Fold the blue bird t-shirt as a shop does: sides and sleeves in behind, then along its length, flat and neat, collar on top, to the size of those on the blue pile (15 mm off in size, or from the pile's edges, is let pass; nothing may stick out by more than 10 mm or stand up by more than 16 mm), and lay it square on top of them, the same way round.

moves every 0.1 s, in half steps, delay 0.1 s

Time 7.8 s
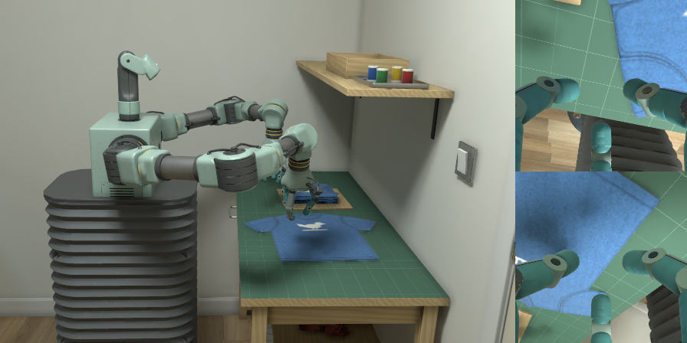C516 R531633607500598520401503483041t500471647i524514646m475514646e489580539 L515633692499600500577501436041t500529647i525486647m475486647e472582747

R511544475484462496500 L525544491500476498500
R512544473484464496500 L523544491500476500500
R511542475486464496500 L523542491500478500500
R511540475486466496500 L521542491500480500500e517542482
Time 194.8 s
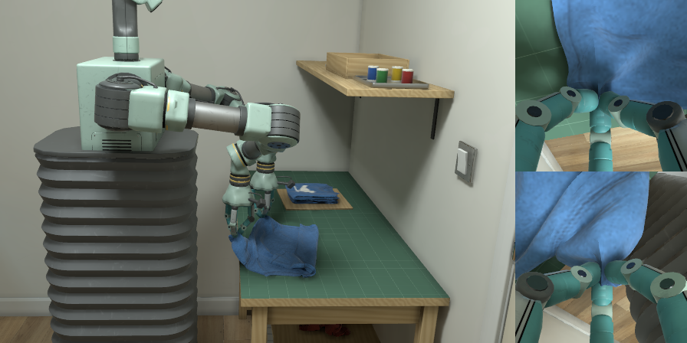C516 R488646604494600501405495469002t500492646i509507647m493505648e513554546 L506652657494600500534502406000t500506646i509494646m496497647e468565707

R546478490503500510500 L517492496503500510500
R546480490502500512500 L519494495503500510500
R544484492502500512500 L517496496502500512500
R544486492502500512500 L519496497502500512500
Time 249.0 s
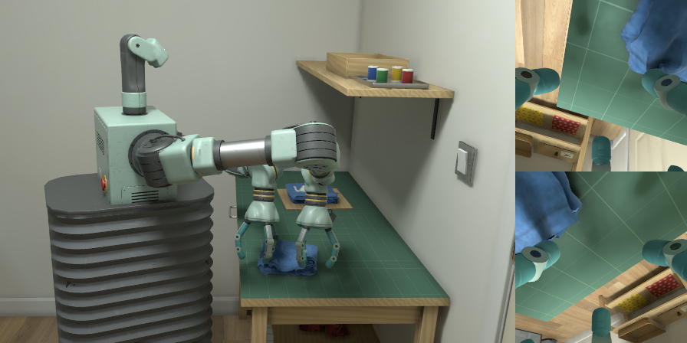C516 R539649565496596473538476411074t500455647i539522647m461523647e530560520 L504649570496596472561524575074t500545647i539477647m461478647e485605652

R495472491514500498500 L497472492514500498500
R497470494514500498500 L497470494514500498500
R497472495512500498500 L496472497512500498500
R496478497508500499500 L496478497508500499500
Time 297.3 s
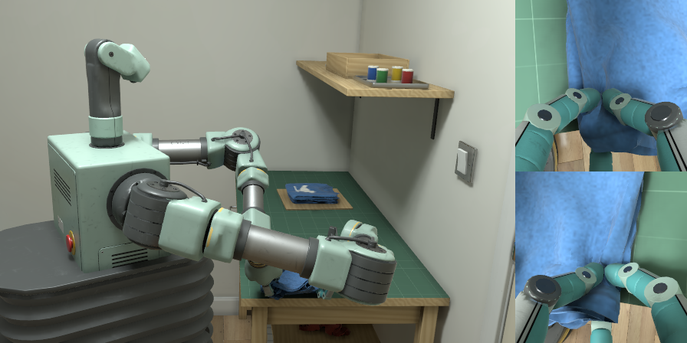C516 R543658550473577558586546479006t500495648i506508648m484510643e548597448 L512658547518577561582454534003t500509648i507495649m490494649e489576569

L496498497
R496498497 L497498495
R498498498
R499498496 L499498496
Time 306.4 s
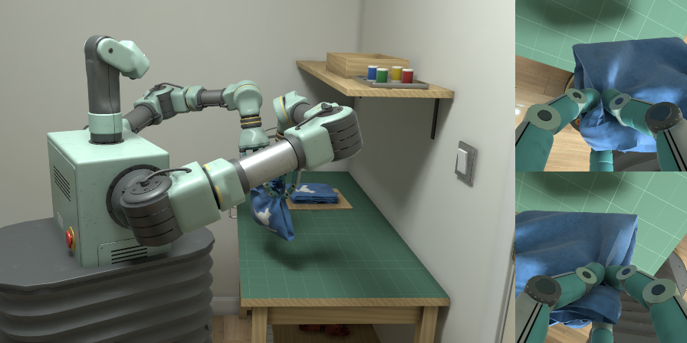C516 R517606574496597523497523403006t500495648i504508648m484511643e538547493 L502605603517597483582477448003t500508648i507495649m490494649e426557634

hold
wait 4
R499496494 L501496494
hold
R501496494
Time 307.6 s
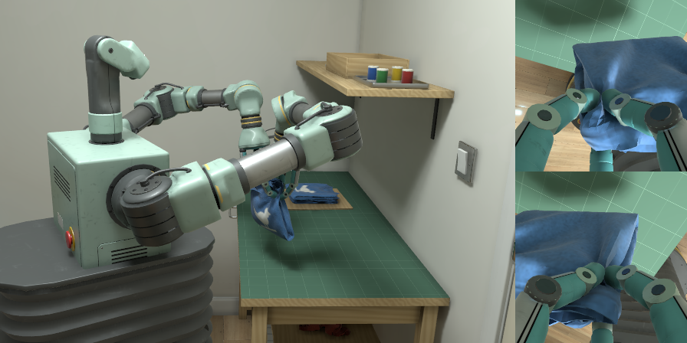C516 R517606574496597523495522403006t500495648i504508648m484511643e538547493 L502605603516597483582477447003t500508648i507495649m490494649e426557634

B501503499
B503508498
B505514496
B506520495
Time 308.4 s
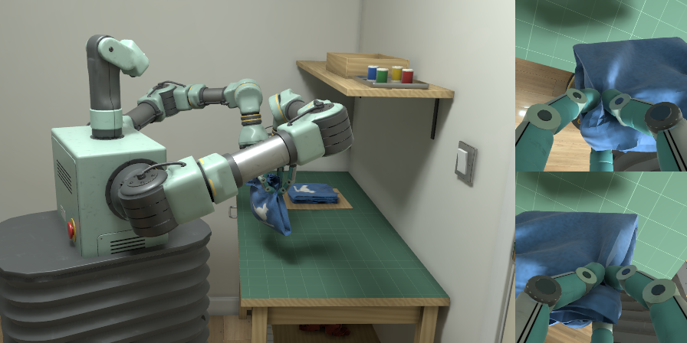C516 R515606586497597523492523403006t500495648i504508648m484511643e534547505 L501605615516597482580477445003t500508648i507495649m490494649e426557649

B516547487
B517551486
B519556485
R498498500 B520560484
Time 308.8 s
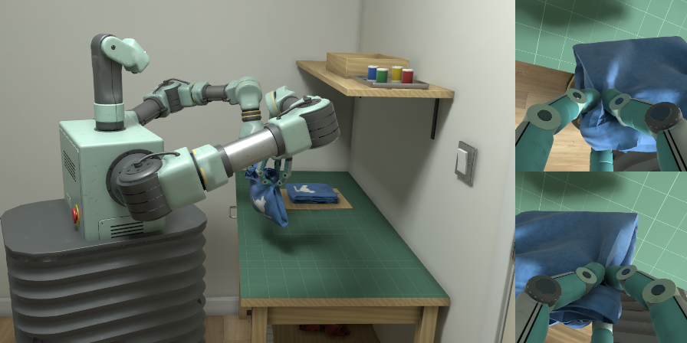C516 R513606603498597523488522403006t500495648i503508648m484511643e529547521 L501605633515597482578477442003t500508648i507495649m490494649e426557670

B522563483
B522565482
B523568481
B524570481
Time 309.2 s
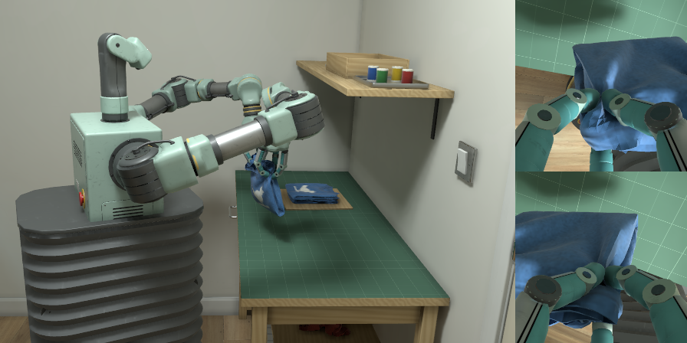C516 R512606626499597523483522404006t500495648i503508648m484511643e523547543 L501606656514597481575477438003t500508648i507495649m490494649e429557696

B525572481
B525572480
B524573480
B524572480
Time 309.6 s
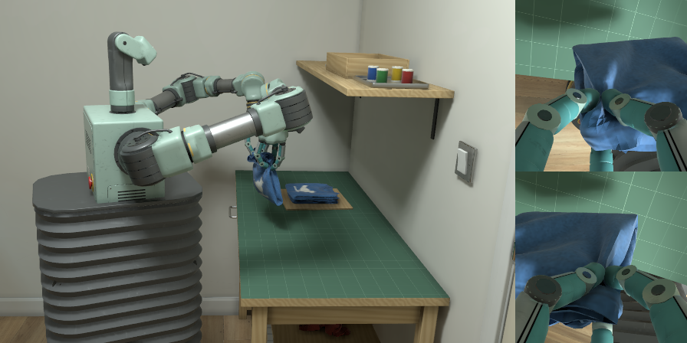C516 R512606654500597523477522405006t500495647i503508648m484511643e518547567 L503606685513597480571477433003t500508648i507495649m490494649e433557726

B524572480
B525570480
B524569481
B523567482
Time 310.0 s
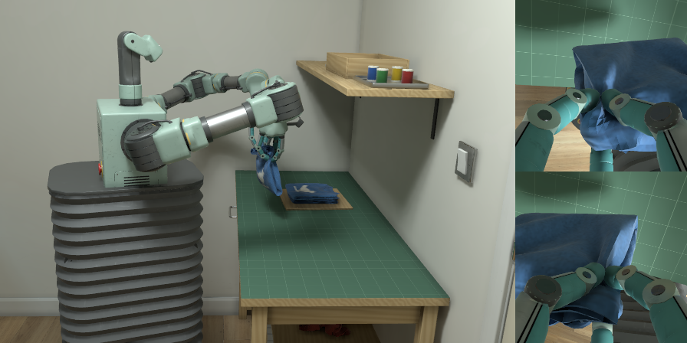C516 R513606675501597523473522406006t500495647i503508648m484511643e515547591 L505605707512597479567477430003t500508648i507495649m490494649e438557754

B521565483
B521561483
B519557484
B518553485
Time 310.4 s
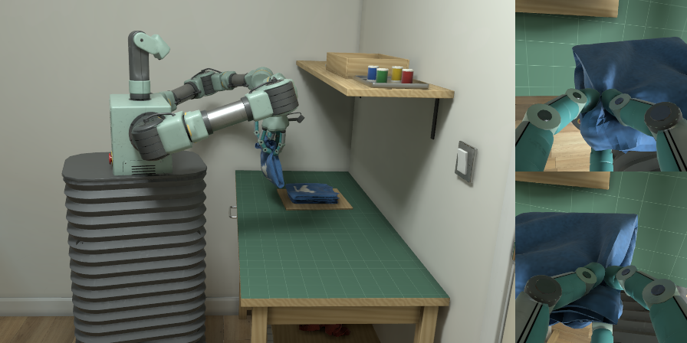C516 R515606697503597523468522408006t500495647i503508648m484511643e513547612 L509605729511597479564476427003t500508648i507495649m490494649e444557779

B516549487
B515545488
B513540489
B512534491
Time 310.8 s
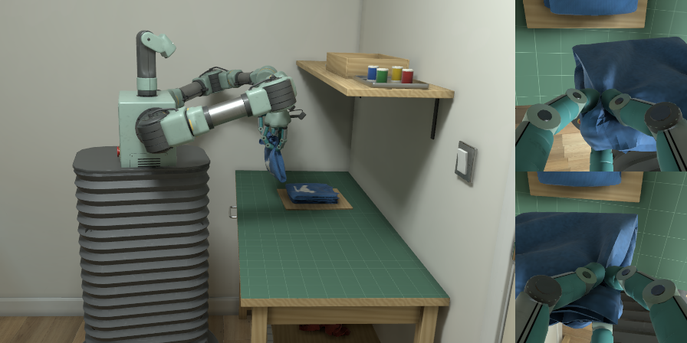C516 R518606712503597523465522409006t500495647i503508648m484511643e512547628 L513606744510597478561477424003t500508648i507495649m490494649e450557797

B510529492
B507523494
B505517495
B503511497
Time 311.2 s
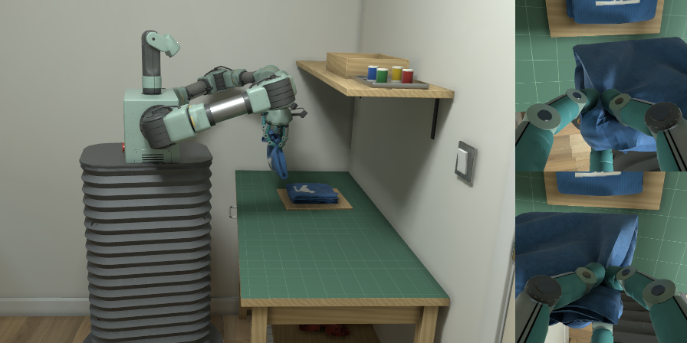C516 R519606721504597522463522410006t500495647i503508648m484511643e512547636 L515606753510597478560477423003t500508648i507495649m490494649e453557807

hold
hold
hold
hold
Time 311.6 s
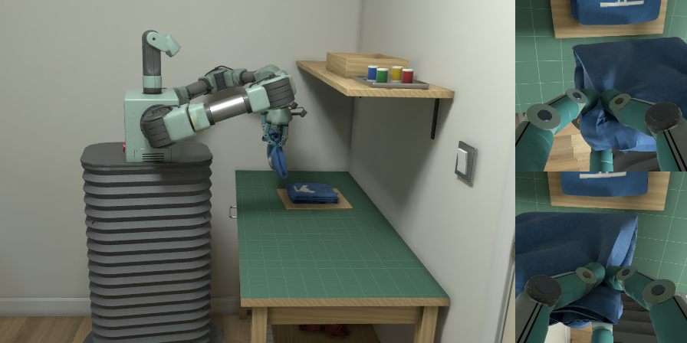C516 R519606721504597523463522410006t500495647i503508648m484511643e512547637 L515605753510597478560477423003t500508648i507495649m490494649e453557808

hold
L498498502
hold
hold
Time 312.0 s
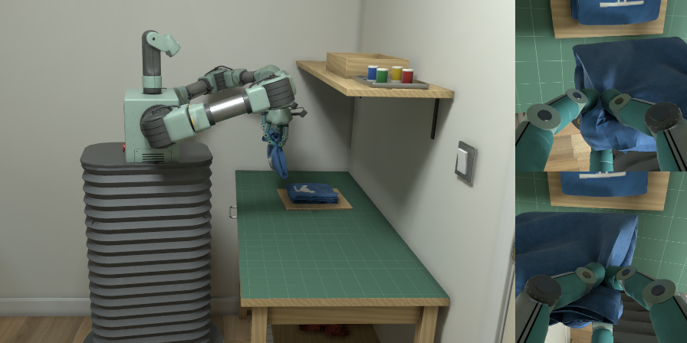C516 R519606722504597522463522410006t500495647i503508648m484511643e512547638 L515606754510597478560477423003t500508648i507495649m490494649e453557808

hold
R499498496501500496500 L499498496
R501498496501500492500 L501498496
R501500496502500486500 L503500496500500498500
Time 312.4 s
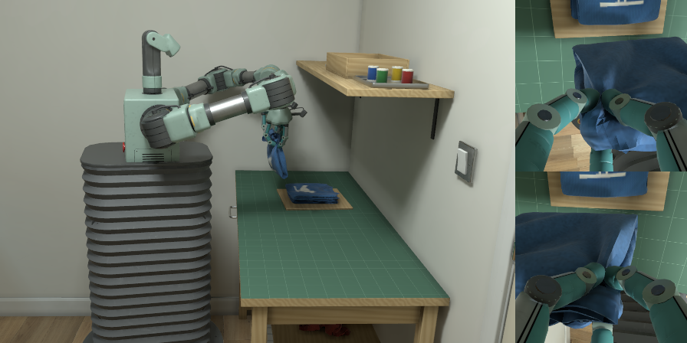C516 R519606721505597523464523410006t500495647i503508648m484511643e512547638 L515606753510597478560477423003t500508648i507495649m490494649e453557808

R503500496503500480500 L503500496
R503500494503500476500 L505500495501500496500
R503500492504500474500m509494496 L505500495
R503500492506500475500 L507502495503500496500
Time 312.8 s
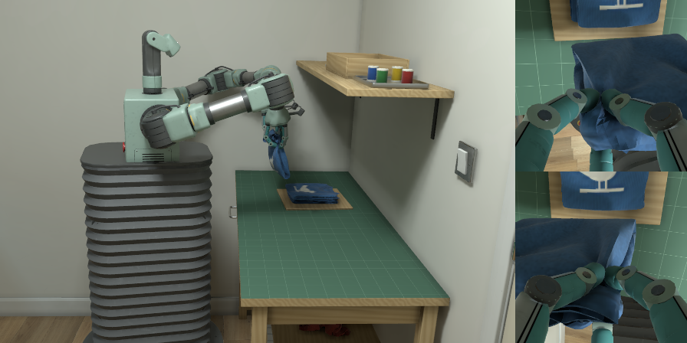C516 R520606721518595524467529410006t500495647i503508648m484511643e511545636 L516606753511597478559476423003t500508648i507495649m490494649e453558808

R503502494506500475500 L505502495503500496500
R503502494504500474500 L505502495503500494500
R503502494504500472500 L505500493
R503502494504500472500 L505500495501500496500
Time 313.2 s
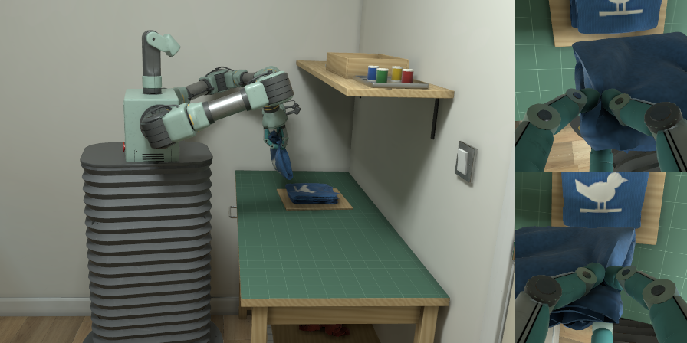C516 R522607720534590527473537411006t500495647i503508648m484511643e511543636 L517607753514597479559475423003t500508648i507495649m490494649e454558808

R503502494504500472500 L505500495501502496500
R503502494504500474500 L505502495
R503502494503500476500 L505502495501500496500
R503502494503500480500 L505500495
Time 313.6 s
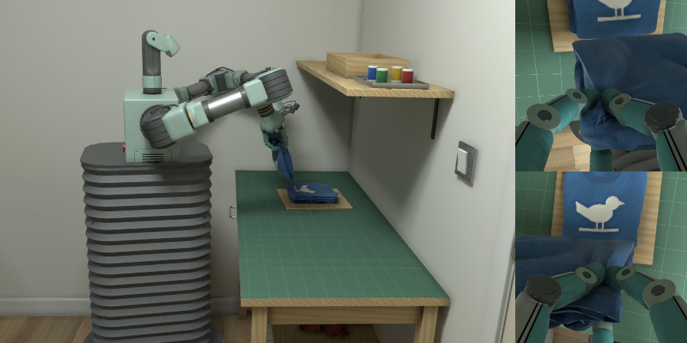C516 R523608720546584529478542412006t500495647i503508648m484510643e510541636 L518608752515597479558474423003t500508648i507495649m490494649e454558807

R501500494502500486500 L503498496500500498500
R501498496501500492500 L501498496
hold
hold
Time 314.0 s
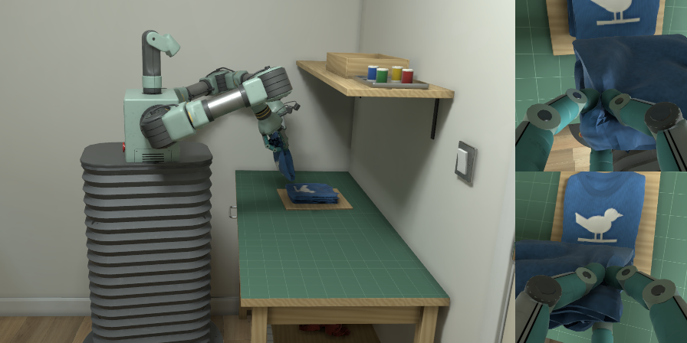C516 R523608720551581529481544412006t500495647i503508648m484510643e509541637 L519608752516597479558474423003t500508648i507495649m490494649e454559807

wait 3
R498500498500500502500 L498500498
R498504498501500506500 L498504498
R501510496501500510500 L498508498
R503512496500500516500 L501512496
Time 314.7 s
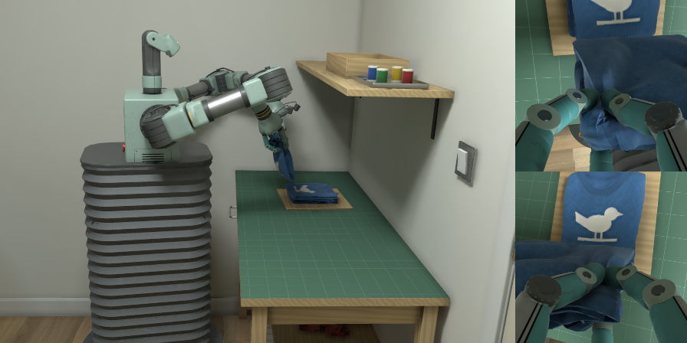C516 R523609720548583529479543412006t500495647i503508648m484510643e510542636 L519609752516597479558474423003t500508648i507495649m490494649e454559807

R505516497498500518500 L503516496
R505518497497500522500 L505520497
R506520497497500524500 L505520497
R508518497497500524500 L506520497
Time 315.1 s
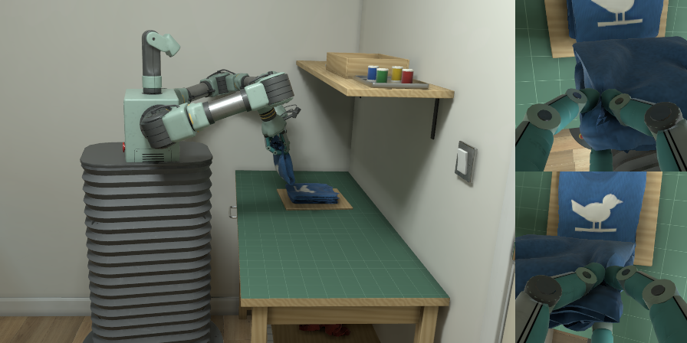C516 R524612719538588528474539411006t500495647i503508648m484511643e512546635 L520612752516597479558474423003t500508648i507495649m490494649e455561807

R510518497497500524500 L506518497
R510518497497500522500 L508518497
R510518497499500520500 L508516499
R510516499500500518500 L510518499
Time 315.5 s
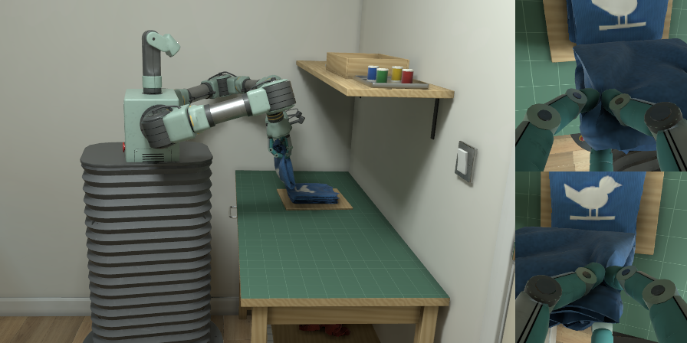C516 R526616720526593526470533411006t500495647i503508648m484511643e513550635 L522616752516597479558474423003t500508648i507495649m490494649e456563807

R512516498500500514500 L510516499
R514516498499500510500 L512516498
R516516498499500508500 L514516498
R518516500499500506500 L516516498
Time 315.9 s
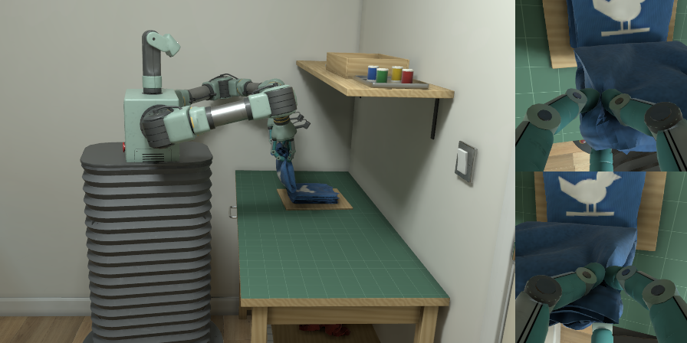C516 R528619720519595525467530410006t500495647i503508648m484511643e514554635 L524619752516597479558474423003t500508648i507495649m490494649e458565806

R520516501499500506500 L520516499
R520516499499500506500 L520514501
R522514499499500506500 L522514501
R524514499499500508500 L524512499
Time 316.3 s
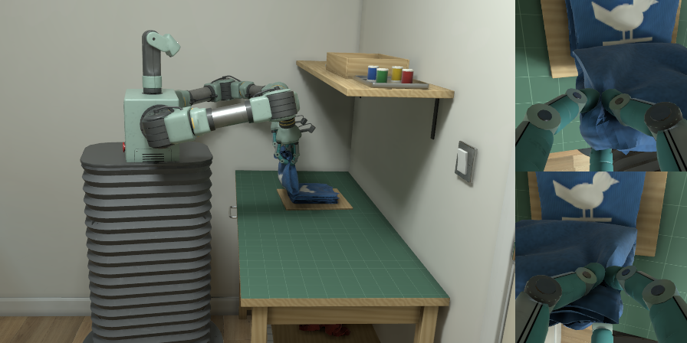C516 R532623720515596525466528410006t500495647i503508648m484511643e515557636 L528622752516597479558474423003t500508648i507495649m490494649e460567804

R524512501 L524512499
R522510499499500506500 L522510499
R516508498 L516508500
R512504498499500504500 L512504498
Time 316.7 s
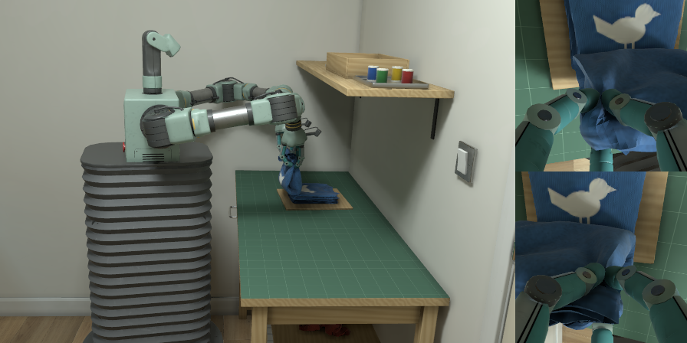C516 R536625720511596524465527410006t500495647i503508648m484511643e515559637 L532625753516597479558474423003t500508648i507495649m490494649e462568802

R506500499
hold
hold
hold
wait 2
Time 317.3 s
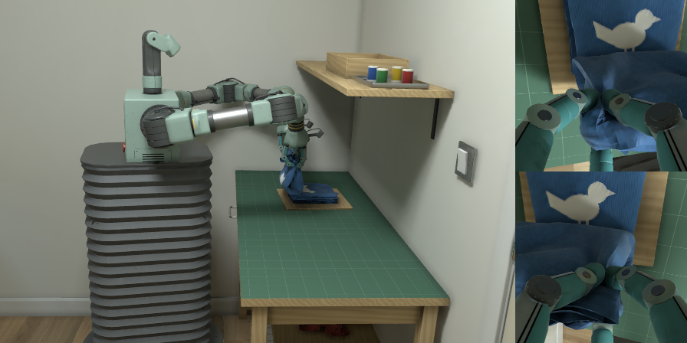C516 R537625720510597524465526410006t500495647i503508648m484511643e515560638 L533625753516597479558474423003t500508648i507495649m490494649e463568802

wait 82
R500500498 L500500498
R504502499 L504502499
R510506499 L510506499
R514510498 L514510500
R516514498 L516512500500500498500
R518514498 L518514498
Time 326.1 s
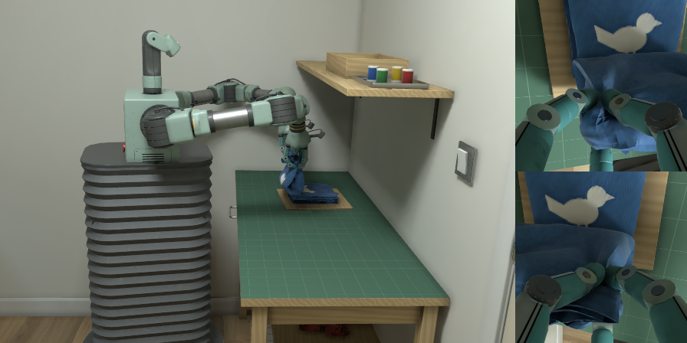C516 R539627721510597524465526410006t500495647i503508648m484511643e515561639 L535627753516597479558474423003t500508648i507495649m490494649e464570801

R520514501500500498500 L520514499
R520514501 L520514499
R520514501 L520514501
R520516501 L520514501
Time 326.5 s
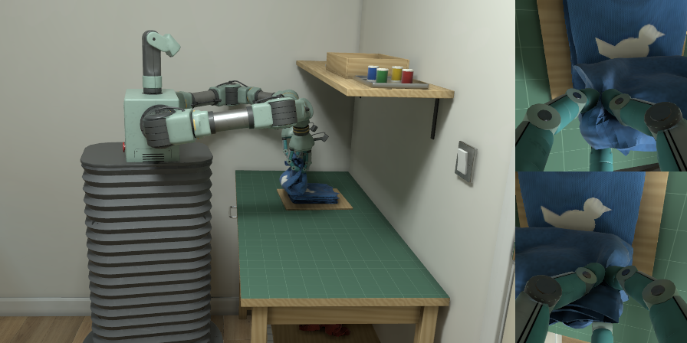C516 R543630721511597524465526410006t500495647i503508648m484511643e516564640 L539630753517596479558473423003t500508648i507495649m490494649e467571798

R520516499 L520516501
R520516499 L520516501502500498500
R520514499 L520516501
R520514501500502498500 L520514499
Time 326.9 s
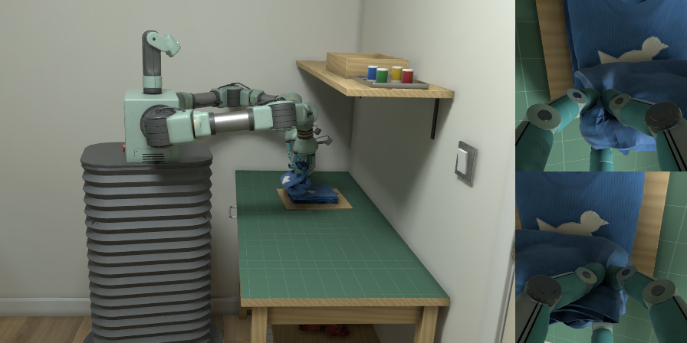C516 R547633721511597524465526410006t500495647i503508648m484511643e516566642 L543633754517596480558474423003t500508648i507495649m490494649e469573796

R520514501 L520514499500500498500
R520514501 L520514499
R520514499502500498500 L520514501
R520514499 L520514501
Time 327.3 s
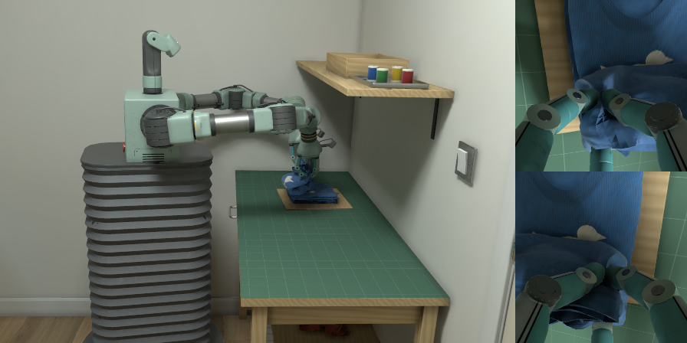C516 R551636722511596524465526410006t500495647i503508648m484511643e516569644 L547636754518596480557473422003t500508648i507495649m490494649e471575793

R520514499 L518512500
R518512498 L516512498
R512510500 L514508500
R508506499 L510506499
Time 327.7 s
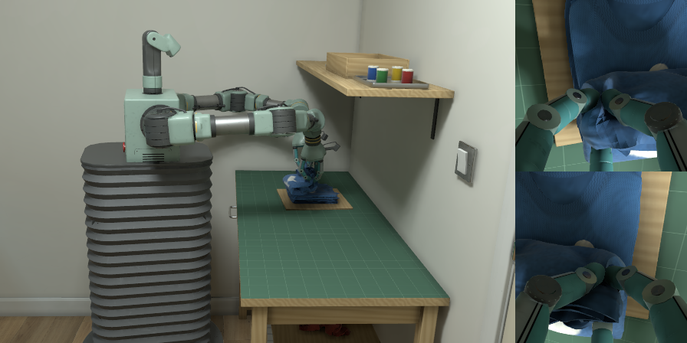C516 R555639722512596525465527410006t500495647i503508648m484511643e516571645 L550639754518596480557473422003t500508648i507495649m490494649e473577791

hold
hold
hold
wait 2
R500500498 L500500498
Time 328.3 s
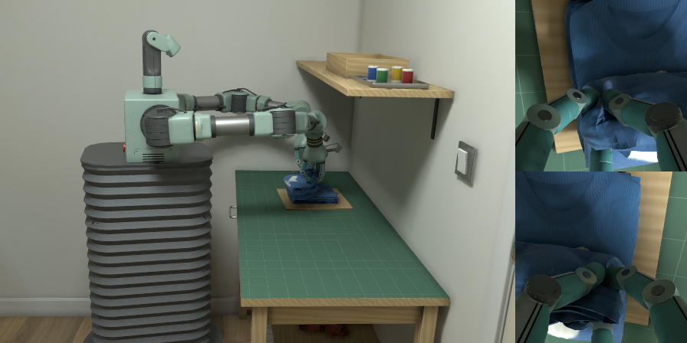C516 R556640722512596525465527410006t500495647i503508648m484511643e516572646 L551640754518596480557473422003t500508648i507495649m490494649e474577790

R504502499 L504502499
R508506499500500498500 L508506499500500498500
R512508500 L510508499
R514510498 L514510500
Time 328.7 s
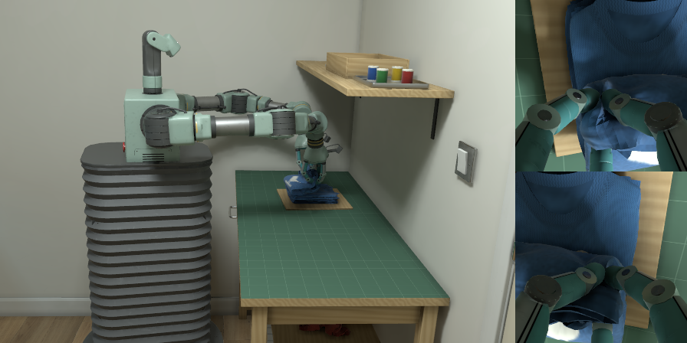C516 R557641722513596525465528410006t500495647i503508648m484511643e516573647 L553641755518596480557473423003t500508648i507495649m490494649e475578789

R514512498 L514512500500500498500
R516512498500500498500 L516512500
R516512500 L514512500
R516512500 L516512500500500498500
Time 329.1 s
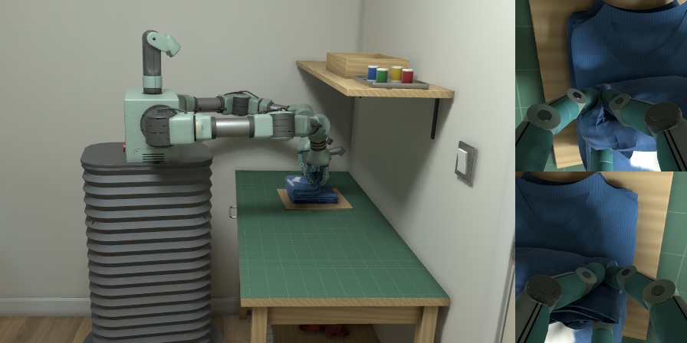C516 R561643723513596525466528410006t500495647i503508648m484511643e515575649 L556643755519596480557473422003t500508648i507495649m490494649e477580786

R514512500500498498500 L514512500
R514512498 L514512498501498496500
R516512498501500496500 L514512498
R516512498 L516512500
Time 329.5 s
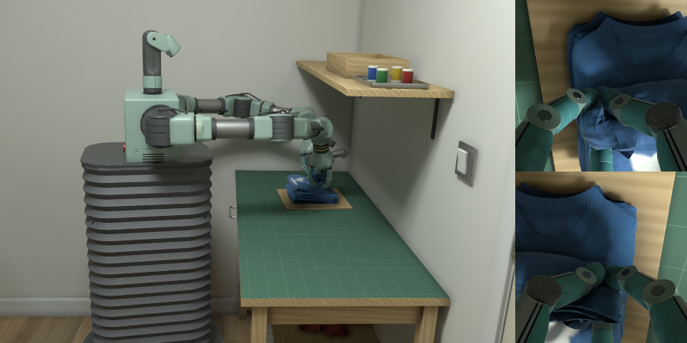C516 R564646723514596525466528410006t500495647i503508648m484511643e515577651 L559646755521596480557472423003t500508648i507495649m490494649e478582784

R516512500 L516512500
R516512500500500498500 L516512500
R514512500 L514512500502500498500
R510510497 L510512499
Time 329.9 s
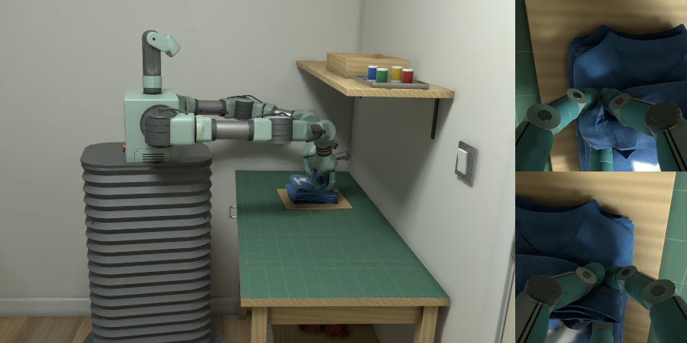C516 R567648723515596525466529410006t500495647i503508648m484510643e514580654 L562648755521596480557472423003t500508648i507495649m490494649e480583779

R508508499m509494496 L508510499
R506506497500500498500 L504508501500500498500
R504504499
hold
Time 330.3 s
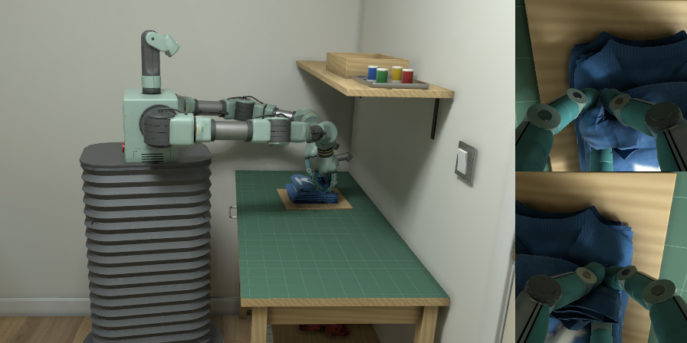C516 R568649723515596525467529410006t500495648i503508648m484510643e514581656 L563648755521596480557471423003t500508648i507495649m490494649e481584778

hold
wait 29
R498500498t500513492i484485487m507496498 L500504500t500485491i480512486m520511487
R500496498t500495497i502495495m498501501 L500500500t500502496i498502494m503502494
R500494498t500478499i521506498m490506503 L500496498t500516498i516491497m486492497
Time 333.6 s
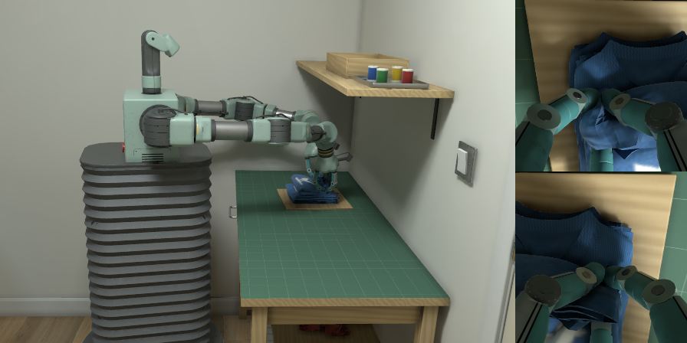C516 R568649723515596525467529410009t500492646i504507647m482509643e514581656 L563648756521596480557471423006t500511647i508496647m489495647e481584778

R500492498t500474500i526509499m488507504 L500494498t500520499i522487498m481488499
R498488498t500474500i526512501m487508504 L500490498t500525500i524485499m480487500
R496486497500500498500t500487500i514507501m489507503 L498488498500500498500t500514500i513492500m482488501
R498486498501500496500t500496500i505503500m490506502 L498486498501500496500t500506500i504497500m486491500
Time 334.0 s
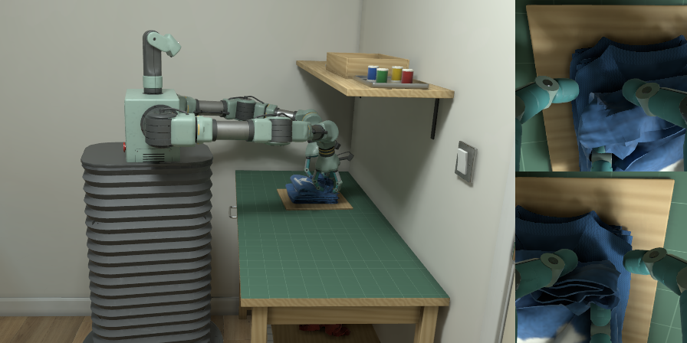C516 R569648724515596525467529410051t500465646i529517647m472516646e514580655 L564648756522596480557471423051t500534646i530483646m472484645e481583778

R500488498m493505501 L500488498501500494500i500500501m490493500
R505488497501500494500i499500500 L502488498501500494500
R506488499501500492500t500502499i496498499m504498499 L506488501501500494500m497498501
R508488499501500492500t500506498i492495498m511494497 L508488501501500492500m500500501
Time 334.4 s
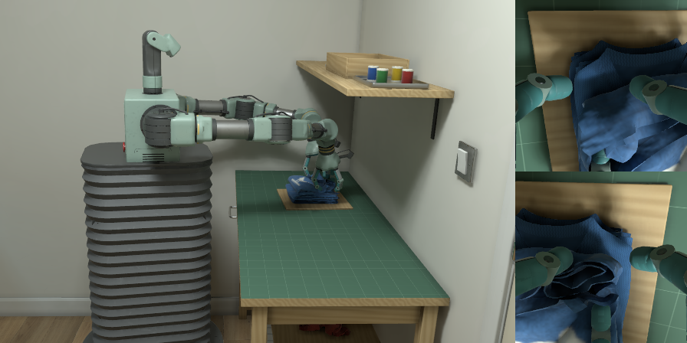C516 R570646724518595525468530410055t500466647i529517646m466519647e514579655 L565646756524595481556470423058t500534647i530483647m464478646e481582779

R510490499501500492500m512493497 L510488501501500490500m502501501
R512490500501500492500 L510490499501500490500m505503501
R512490500501500490500t500502500i498499500m503498500 L510490499501500492500m506504500
R512490500501500490500t500495502i507504502m494504502 L512490500501500492500m505504500
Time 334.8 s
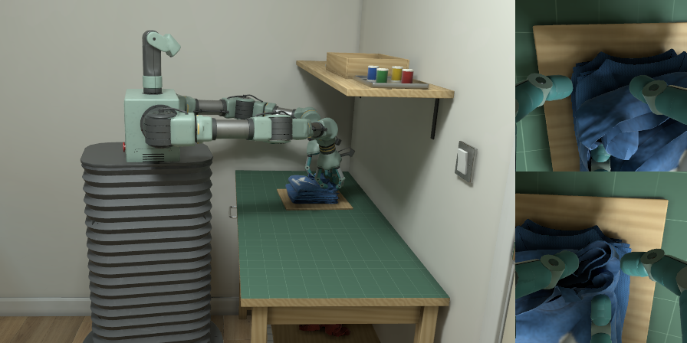C516 R573645724523594526469532410037t500472645i522513645m478513644e514578655 L568645756529594481554468423056t500534647i530483647m467480647e480582779

R512490498501500492500i507504502m493504502 L514490500503500492500m504503500
R514490500501500492500 L516490500503500490500
R514490500501500490500t500498500 L516490500501500490500
R516492500501500490500 L514490502501500490500
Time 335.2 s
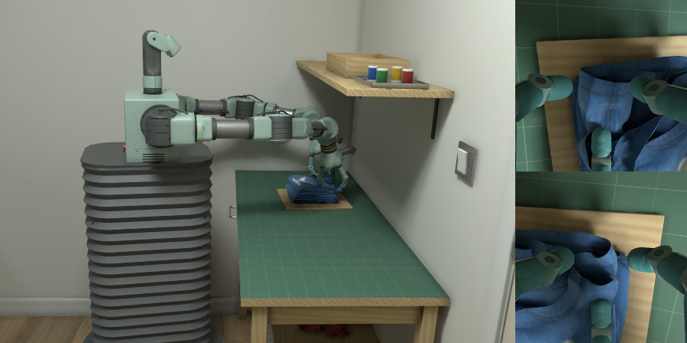C516 R576643725527592526471534411051t500466647i529516647m471517646e514578655 L571643757534592482553466422053t500534647i530483647m471483647e481582778

R516492498501500490500 L514492502501500490500
R514492500501500490500 L514492500501500490500
R514492500501500490500 L514494500501500490500
R514494500501500490500 L514492500501500492500
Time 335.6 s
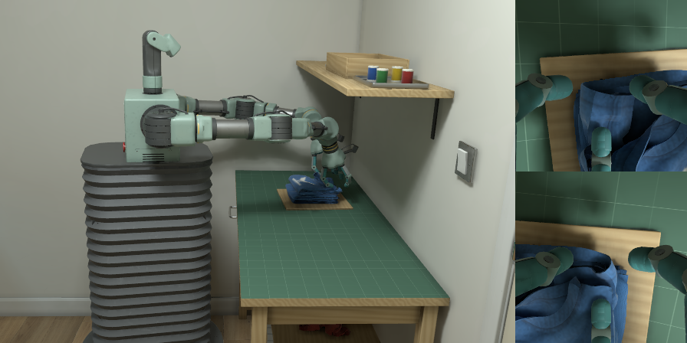C516 R579642725533591527473536411051t500466646i529517647m471517646e514578656 L574642757539590483551463422052t500534647i530483647m471483647e481583778

R514494500501500492500 L514494500501500492500
R514496500503500492500 L516492500501500490500
R514494500503500490500 L514494500501500490500
R512494500501500490500 L514494500501500490500
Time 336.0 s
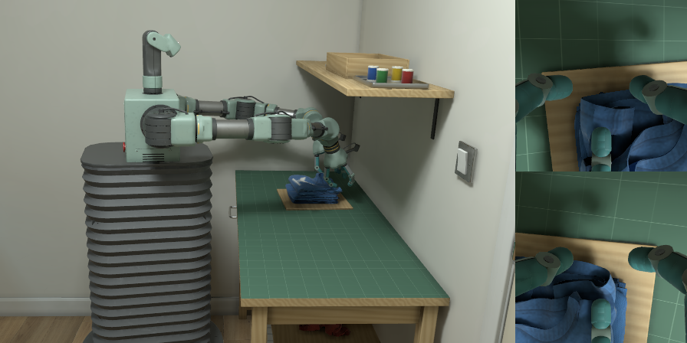C516 R583642725537588528475539411051t500466646i529517647m471517646e513579656 L578642758544588483549461422052t500534647i530483647m471483647e482584777

R512494500501500490500 L512494500501500490500
R512494500501500492500 L512494500501500490500
R512494500501500492500 L512492502501500492500
R510492499501500492500 L512492502501500492500
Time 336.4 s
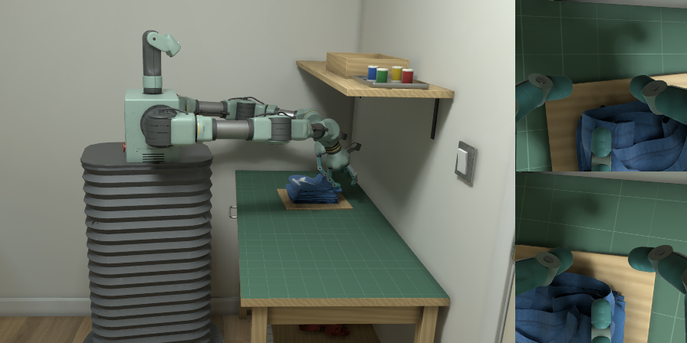C516 R586641726542586529477541412051t500466646i529517647m471517646e513579657 L581641758549586484546459421052t500534647i530483647m471483647e482584776

R510490499501500492500 L510492499501500492500
R510490497501500492500 L508492499503500492500
R510488499501500492500 L508490499503500492500
R508488499501500492500 L508488499501500494500
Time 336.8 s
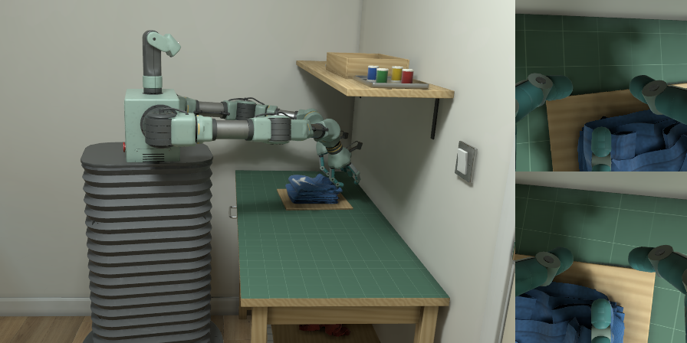C516 R588640726545584529479542412051t500466646i529517647m471517646e513580658 L584640759552584485545458421052t500534647i530483647m471483647e482585776

R508488499501500492500 L508488499501500494500
R508488497 L508488499501500494500
R506488497501500494500 L506488499501500494500
R502490498 L502490498
